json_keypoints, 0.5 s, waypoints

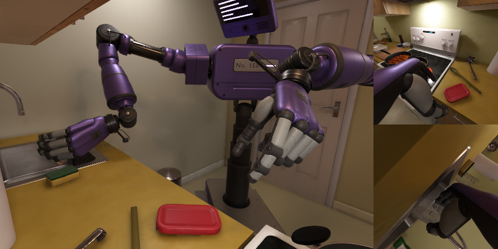R 459 -1002 901, -22 -97 -11, 93 -17 -32, 64, tips 26 37 217, 37 127 219, 7 127 219, -21 122 213, -48 125 191. L 869 -293 1001, -2 -55 -84, -100 3 0, 75, tips 26 -12 218, 26 -150 219, 11 -76 130, -17 -70 116, -37 -68 104. Camera 1325 -475 1206, -97 6 -24, 6 100 1
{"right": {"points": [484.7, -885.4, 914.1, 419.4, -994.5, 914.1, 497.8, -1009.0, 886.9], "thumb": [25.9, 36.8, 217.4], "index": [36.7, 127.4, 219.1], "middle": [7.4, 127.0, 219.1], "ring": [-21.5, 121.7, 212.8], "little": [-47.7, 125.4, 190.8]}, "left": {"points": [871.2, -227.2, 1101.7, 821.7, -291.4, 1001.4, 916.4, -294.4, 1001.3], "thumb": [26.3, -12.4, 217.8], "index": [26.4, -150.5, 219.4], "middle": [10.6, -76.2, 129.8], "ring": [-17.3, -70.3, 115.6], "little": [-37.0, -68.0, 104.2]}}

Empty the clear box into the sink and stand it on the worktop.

{"right": {"points": [504.1, -895.0, 939.9, 433.2, -995.0, 915.7, 497.4, -1010.8, 893.5], "thumb": [27.7, 71.7, 209.5], "index": [36.0, 106.4, 214.9], "middle": [7.1, 114.9, 215.9], "ring": [-21.5, 122.5, 212.8], "little": [-47.7, 124.6, 190.8]}, "left": {"points": [870.9, -227.0, 1101.7, 821.5, -291.3, 1001.3, 916.1, -294.2, 1001.3], "thumb": [26.3, -12.3, 217.8], "index": [26.5, -149.9, 219.3], "middle": [11.2, -76.0, 129.8], "ring": [-17.5, -70.7, 115.7], "little": [-36.5, -67.9, 104.0]}}
